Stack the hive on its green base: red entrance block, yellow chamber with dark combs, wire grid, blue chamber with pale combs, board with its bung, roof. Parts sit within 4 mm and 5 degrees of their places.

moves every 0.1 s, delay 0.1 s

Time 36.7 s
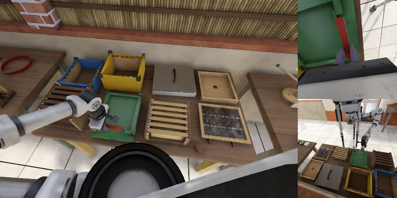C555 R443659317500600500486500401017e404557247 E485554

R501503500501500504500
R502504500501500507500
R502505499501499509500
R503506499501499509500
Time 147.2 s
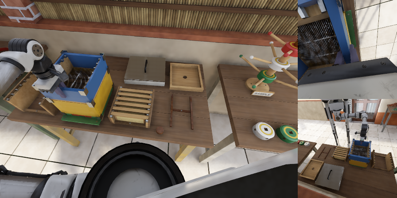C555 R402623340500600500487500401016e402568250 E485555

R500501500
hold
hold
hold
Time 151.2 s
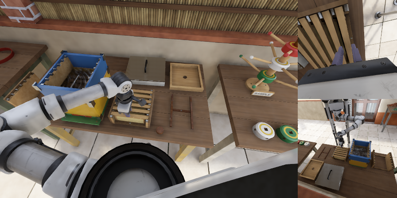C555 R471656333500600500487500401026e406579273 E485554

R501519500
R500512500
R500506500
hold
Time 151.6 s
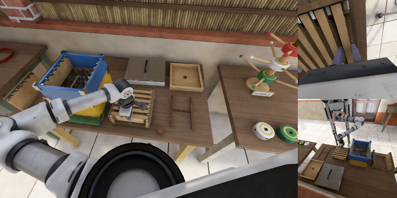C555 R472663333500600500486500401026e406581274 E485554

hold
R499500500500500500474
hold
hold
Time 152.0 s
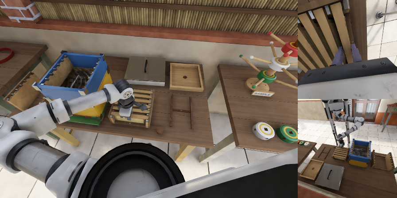C555 R471663333500600500486500401026e406581274 E485554

hold
hold
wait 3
R500493500
R500483499
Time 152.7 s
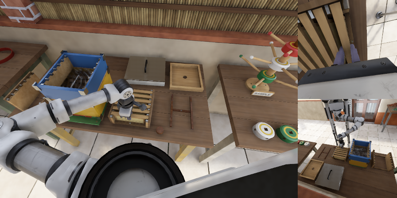C555 R471662333500600500486500401019e406581273 E485554

R500469499e499485497
R501458499
R500449500
R499444500
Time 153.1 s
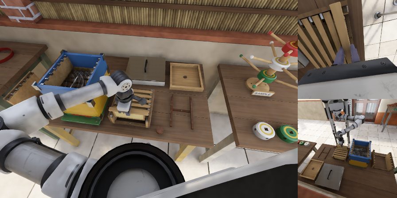C555 R472645333500600501487501401019e406572271 E485554

R496443501e501474494
R493444501
R491444502
R489444502
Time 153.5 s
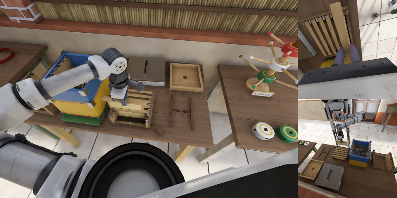C555 R469622333500600501487501401019e406562268 E485554

R489443503
R487444503499500501500
R480448505
R472454507
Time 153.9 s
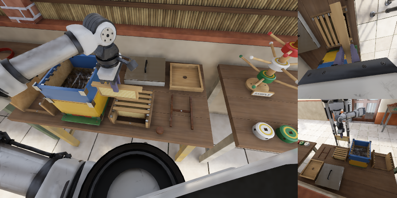C555 R463599335500600500486500401019e407551264 E485554

R460467509
R451479511
R445491512
R444497513e499499488
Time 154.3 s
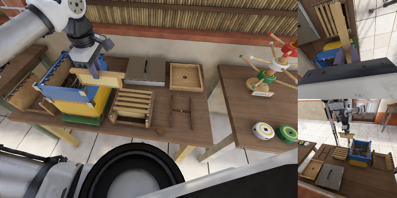C555 R444589339500600500486500401019e407550259 E485554

R443500513e501493489
R443499513e501494494
R443499513
R444500513
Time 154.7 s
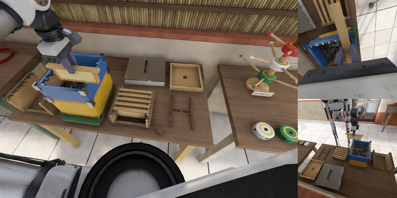C555 R420588344500600500486500401019e407549257 E485554

R450503512
R458506510
R474508507
R489509503
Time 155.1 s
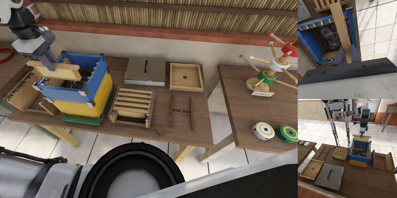C555 R403590348500600500487500401019e407551260 E485554

R498506501
hold
hold
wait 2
R500507500
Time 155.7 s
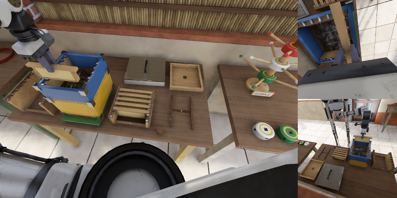C555 R403592349499600500486500401019e406552260 E485554

R500516500501499501500
R500530500501499502500
R500538500501500503500
R500537501500500503500
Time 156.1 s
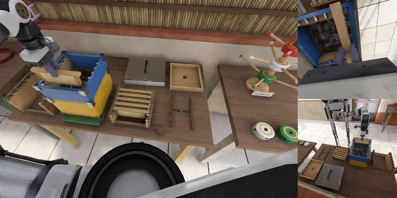C555 R403603349497600501487500401019e405557258 E485554

R499529501500500503500
R500519500
R500511499
R501508500
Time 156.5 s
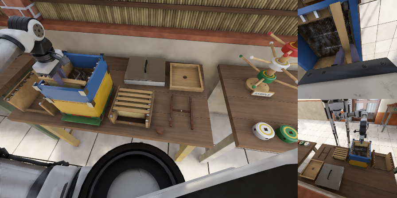C555 R403611349494600501487500401019e404560258 E485554

R502508500
R502507500500500498500
R501506500500500497500
R500507500500500496500
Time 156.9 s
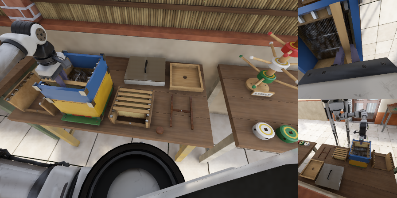C555 R403615349497600501487500401019e404563258 E485554

R500508500499500497500
R499506500
R500503501500500499500
hold
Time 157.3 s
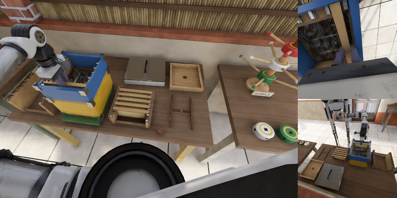C555 R403617348500600500487500401019e404564258 E485555

hold
R500500501500500500510
R500500501500500500505
hold
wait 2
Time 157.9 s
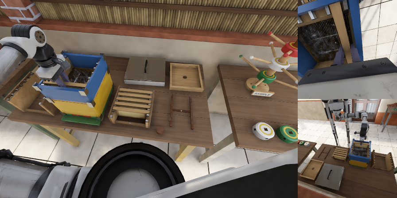C555 R403617349500600500487500401024e404564258 E485554

R499500500
R499496500
R500488500
R501475500
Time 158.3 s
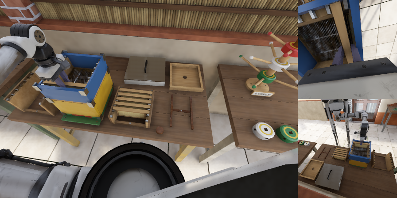C555 R403615349500600500487500401024e404563258 E485554

R502461500
R511460498
R528472497
R543488496
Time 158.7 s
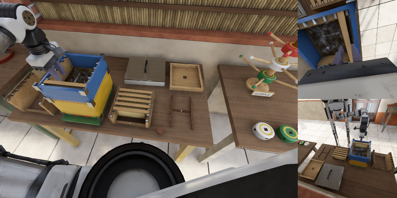C555 R408601348500600500487500401024e405556258 E485554

R553498495
R557505494
R557509494
R555516495
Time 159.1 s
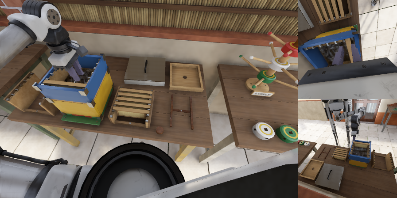C555 R431601346499600500487500401024e406554259 E485554

R552524495
R546533495
R541540496
R537544497
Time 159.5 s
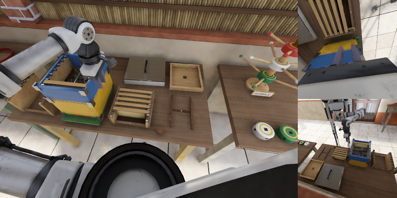C555 R451614344499600500487500401024e406558265 E485554

R535546497
R533547497
R533547497
R531546497
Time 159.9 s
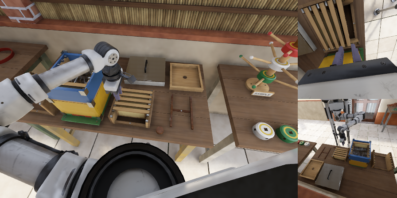C555 R465634342499600500487500401024e407566274 E485554

R526544498
R517536498
R508524499
R502513500
